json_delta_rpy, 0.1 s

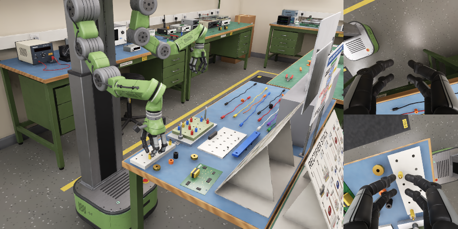R 535 -275 849, -1 1 -100, -97 25 1, 18, tips 19 -17 146, 18 17 146, -18 17 146, -18 -17 146. L 220 579 921, 0 0 -100, 36 93 0, 30, tips 18 23 146, 18 -23 147, -18 -23 147, -18 23 147. Base. Camera 1146 -1034 1472, -52 74 -43, 81 58 3

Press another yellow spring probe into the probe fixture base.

{"right": {"position": {"x": 0.0, "y": 0.1, "z": -4.0}}}
